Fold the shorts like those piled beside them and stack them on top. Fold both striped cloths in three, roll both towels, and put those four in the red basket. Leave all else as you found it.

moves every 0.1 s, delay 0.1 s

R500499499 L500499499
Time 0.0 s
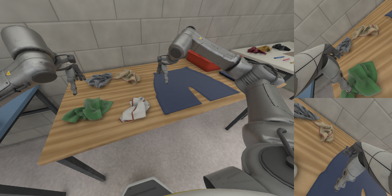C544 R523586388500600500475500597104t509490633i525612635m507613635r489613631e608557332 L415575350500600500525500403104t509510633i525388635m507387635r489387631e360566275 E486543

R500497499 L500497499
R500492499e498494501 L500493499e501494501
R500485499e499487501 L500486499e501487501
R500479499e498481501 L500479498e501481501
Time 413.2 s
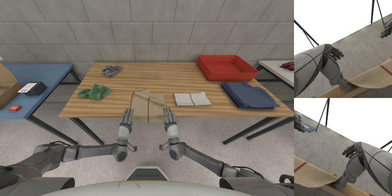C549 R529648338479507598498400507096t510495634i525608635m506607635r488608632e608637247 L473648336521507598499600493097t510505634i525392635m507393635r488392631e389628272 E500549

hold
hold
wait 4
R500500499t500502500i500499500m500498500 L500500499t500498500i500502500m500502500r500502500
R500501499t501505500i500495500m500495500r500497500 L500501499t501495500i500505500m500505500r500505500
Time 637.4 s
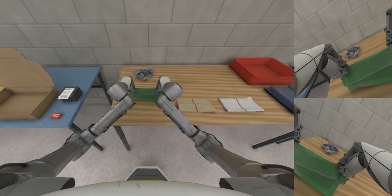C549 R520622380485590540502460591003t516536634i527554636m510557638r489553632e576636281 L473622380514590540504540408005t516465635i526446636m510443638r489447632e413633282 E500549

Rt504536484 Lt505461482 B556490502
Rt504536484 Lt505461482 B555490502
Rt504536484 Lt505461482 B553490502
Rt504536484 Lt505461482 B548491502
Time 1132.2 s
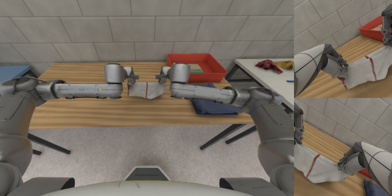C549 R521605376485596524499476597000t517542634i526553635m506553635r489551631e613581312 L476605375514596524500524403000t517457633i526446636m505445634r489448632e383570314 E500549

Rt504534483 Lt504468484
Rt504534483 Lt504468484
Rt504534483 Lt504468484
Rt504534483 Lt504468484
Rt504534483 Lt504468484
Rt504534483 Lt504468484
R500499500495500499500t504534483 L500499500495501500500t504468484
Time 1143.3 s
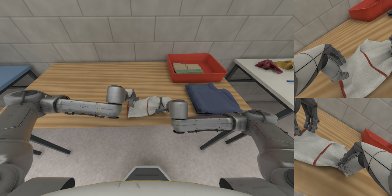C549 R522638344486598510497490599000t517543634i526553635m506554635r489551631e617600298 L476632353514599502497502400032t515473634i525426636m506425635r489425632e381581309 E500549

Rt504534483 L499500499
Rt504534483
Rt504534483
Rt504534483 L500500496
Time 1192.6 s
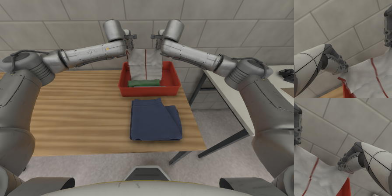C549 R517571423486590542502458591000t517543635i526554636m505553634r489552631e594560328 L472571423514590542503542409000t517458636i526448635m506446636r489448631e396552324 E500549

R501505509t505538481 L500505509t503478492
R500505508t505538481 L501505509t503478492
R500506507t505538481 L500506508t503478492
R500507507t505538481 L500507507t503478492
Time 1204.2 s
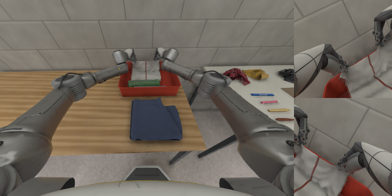C549 R517608456473585546482449584000t517543635i526554636m505553634r489552631e573576330 L472608451522585548490551415000t517458636i526448635m506446636r489448631e415577327 E500549

R499502483499501499500t505538481e512504497 L500501487499499501500t503478492e494499499
R500503474498502499500t505538481 L500502480498498501500t503478492e488499497
R500504471498503500500t505538481 L501501477498498500500t503477491m500507496
R500503473498503500500t505538481 L501503479497498500500t503473489i496512495m500508496
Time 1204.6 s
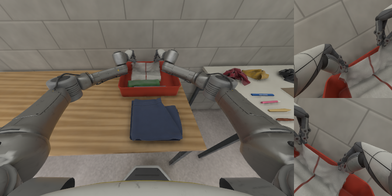C549 R517609449475586545483450585000t517543635i526554636m505553634r489552631e579578329 L472609446521586547491550414000t517458636i526448635m506446636r489448631e411577326 E500549

R500505480497503500500t505538481 L501505484497498501500t504469487i495514493m500509495
R500505487497503499500t505538481 L500505489497498501500t504469487
R500505490497503499500t505538481 L500505491497498500500t503478492i496510496m499507497
R500504490498503499500t505538481 L500503492498498500500t502479492
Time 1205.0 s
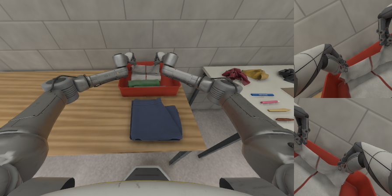C549 R517611442478587543487453588000t517543635i526554636m505553634r489552631e585581326 L472611440519588545493546412000t517456636i526446635m507446636r489448631e406578324 E500549

Rt505538481 Lt502479492
Rt505538481 L501499497t503479492
Rt505538481 Lt503478492
Rt505538481 Lt503478492
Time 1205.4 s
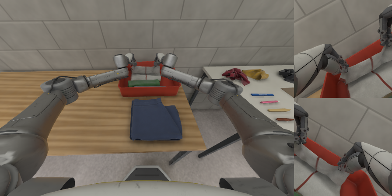C549 R517612440479588543489455588000t517543635i526554636m505553634r489552631e586583325 L472612439518588544495545411000t517458636i527448635m506447636r489448631e406578324 E500549

Rt505538481 Lt503478492
Rt505538481 Lt503478492
R500499499t505538481 Lt503478492
Rt505538481 Lt503478492
Rt505538481 Lt503478492
R500499499t505538481 Lt503478492
Rt505538481 Lt503478492
Rt505538481 Lt503478492
R500501497499501500500t505538481 L500501497t503478492
R500504495t505538481 L500504495499499500500t503478492
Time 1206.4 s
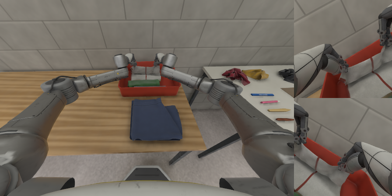C549 R517612440479588542488455588000t517543635i526554636m505553634r489552631e585582325 L472612439518588544495545411000t517458636i527448635m506447636r489448631e406578324 E500549

R500506494499501500500t505538481 L500506494t503478492
R500505494499502500500t505538481 L500506494499499500500t503478492
R500505493t505538481 L501506494499499500500t503478492
R500506493499501500500t505538481 L501505494498499500500t503478492
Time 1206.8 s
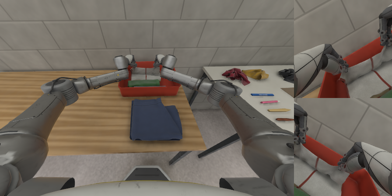C549 R517615438480589541490456589000t517543635i526554636m505553634r489552631e585584325 L472615437518589543496544410000t517458636i527448635m506447636r489448631e405580323 E500549

R500506494499502500500t505538481 L501505494t503478492
R500506494499502500500t505538481 L500505495499499501500t503478492
R500506494499502500500t505538481 L499506494499499501500t503478492
R500506493499501500500t505538481 L500506494499499500500t503478492
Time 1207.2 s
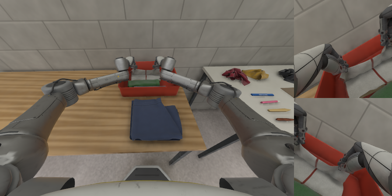C549 R517618436481589541493458590000t517543635i526554636m505553634r489552631e586586324 L472618435517590541497542409000t517458636i527448635m506447636r489448631e405581323 E500549

R499505493498501499500t505538481 L500506493499499500500t503478492
R500506493498502499500t505538481 L501506493499499500500t503478492
R500506494499502500500t505538481 L500505493499499500500t503478492
R500506493499502500500t505538481 L500505494498499500500t503478492
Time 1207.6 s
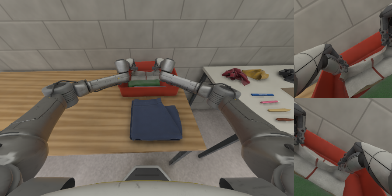C549 R517620434482590539494460591000t517543635i526554636m505553634r489552631e586588323 L472621433516590540498541409000t517458636i527448635m506447636r489448631e404583322 E500549

R500505493t505538481 L500505494t503478492e502500501
R500505494499501500500t505538481 L501506494499499500500t503478492e502501500
R500506494499502500500t505538481 L500506494499498500500t503478492
R500506494t505538481 L500506494t503478492
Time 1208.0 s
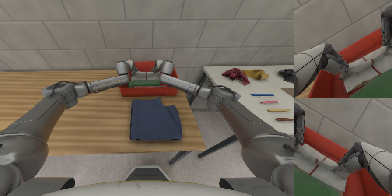C549 R517623432483591538496461592000t517543635i526554636m505553634r489552631e586590322 L472623431516591539499539408000t517458636i527448635m506447636r489448631e404583322 E500549

R500506494499501500500t505538481 L500505493499499500500t503478492
R500506494498501500500t505538481 L500506493498499500500t503478492
R499505493t505538481e499499501 L500506494t503478492
R500505493499501500500t505538481e500500500 L501506494499499500500t503478492
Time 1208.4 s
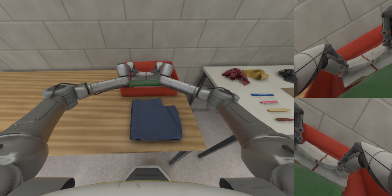C549 R517626430484592537498462593000t517543635i526554636m505553634r489552631e586592321 L472626429515592537501537407000t517458636i527448635m506447636r489448631e403585321 E500549

R501505494499501500500t505538481 L501505494499499501500t503478492
R501505495498501500500t505538481 L501505494499499501500t503478492
R500504495t505538481 L500504495499499500500t503478492
R500504495499501500500t505538481 L500504495t503478492
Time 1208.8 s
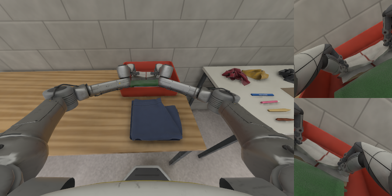C549 R517629428484592535499464593000t517543635i526554636m505553634r489552631e587592321 L472629427514592536502536407000t517458636i527448635m506447636r489448631e403586320 E500549

R500504495t505538481 L500503495499500500500t503478492
R500503496499501500500t505538481 L500504496t503478492
R500503496t505538481 L500503496499500500500t503478492
R500503496t505538481 L500503496t503478492
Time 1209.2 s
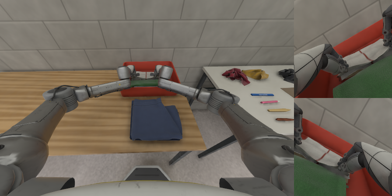C549 R517631426485593534500465594000t517543635i526554636m505553634r489552631e587593320 L472631425514593535502535406000t517458636i527448635m506447636r489448631e403587320 E500549

R500502496t505538481 L500502497t503478492
R500500498t505538481 Lt503478492
Rt505538481 Lt503478492
Rt505538481 Lt503478492
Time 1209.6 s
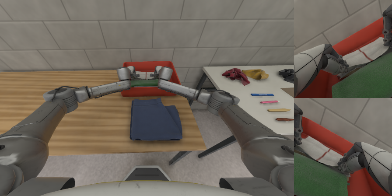C549 R517632425485593534501466594000t517543635i526554636m505553634r489552631e587594320 L472632424514593534502534406000t517458636i527448635m506447636r489448631e403588319 E500549

Rt505538481 Lt503478492
R500499498499500500500t505538481 L500499498499500500500t503478492
R500501497498500499500t505538481 L500500497498501500500t503478492
R500501497498500499500t505538481 L500501497498501500500t503478492
R500502497498500500500t505538481 L500502497498500500500t503478492
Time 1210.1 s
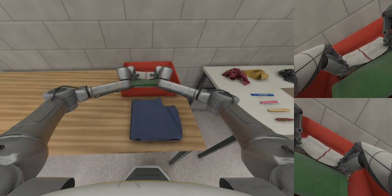C549 R517633425486594532500467595000t517543635i526554636m505553634r489552631e587594320 L472633424514594532502533405000t517458636i527447635m506447636r489448631e403588319 E500549

R500502497497500500500t505538481 L500502497497500500500t503478492
R501502497497500500500t505538481 Lt503478492
Rt505538481 L500500498498500500500t503478492
Rt505538481 Lt503478492
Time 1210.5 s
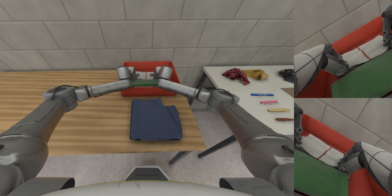C549 R517634424485595529500471596000t517543635i526554636m505553634r489552631e587593320 L472634423514594529502530404000t517457636i527447635m506447636r489448631e403587320 E500549

R500499499t505538481 Lt503478492
Rt505538481 Lt503478492
Rt505538481 Lt503478492m500506497
Rt504530486i495485493m501496497r500503500 Lt502484494i497506498m501502498r500497500
R500498499499500500500t501510495i498502500m501507500r500508500 L500498500t500498497i498494500m501492499r500488501
R500498500t498491499i498513500m501512500r500517500 L500498500499500500500t498510498i499485500m501485500r500485500
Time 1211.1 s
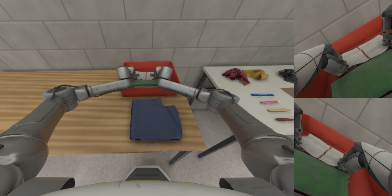C549 R517634424486595529500471596000t517544635i528554636m506554634r489553631e587593321 L472634423514595529502529404000t517457636i526447635m506446636r489447631e403587320 E500549

R500498500499500500500t498486500m500514501r500513500 L500498500t498513499i499485500m500487499
R500498500499499500500t497483501i498516499m500513501r500509500 L500498500499501500500t498513500i499486499m500489500r500491499
Rt499492501i499508500m500507501r500505500 L500497500499501500500t499506500i499494500m500495500
R500497500499500500500t500498500i500503500m500502500 L500497499499500500500t500501500r500496500
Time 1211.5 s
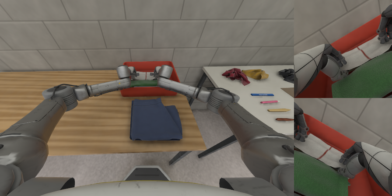C549 R517634424485595527499473596023t515531634i525570636m507570635r489568631e587592321 L472634424514595527501527404023t515469634i525430635m507430635r489431631e403586320 E500549

L500497499499500501500
R500496499499500500500r500501500 L500497500499500501500
R501495499 L500495500499500500500
R501494500499500500500 L501495499
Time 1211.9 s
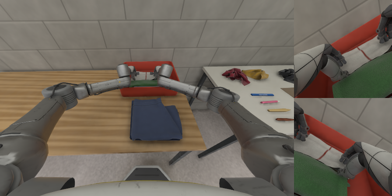C549 R517633425485596526500474597024t515531634i525571636m507571635r489571631e586591322 L472633424514596525501526403024t515469634i525429635m507429635r489429631e403584321 E500549

R500495500 L500494499
R500494499499500500500 L500494500499500500500
R500494499 L500494500
R500494500 L500494500e503493504
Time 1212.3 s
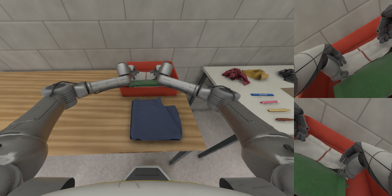C549 R517631425485596524499475597024t515530634i525571636m507571635r489571631e586590322 L472631424514596524501524403024t515469634i524429635m507429635r489429631e403583321 E500549

R500494500 L500494499
R500492499 L500492499
R501489498 L501490498
R501488498 L501488498
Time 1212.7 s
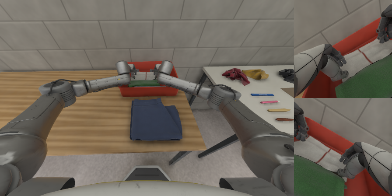C549 R517629425485596524500475597024t515530634i525571636m507571635r489571631e587588323 L472628424514596524501524403024t515469634i524429635m507429635r489429631e403581322 E500549

R501488498 L501488498
R500488498 L500488498
R500488499 L500487499
R500488499e500490504 L500487498
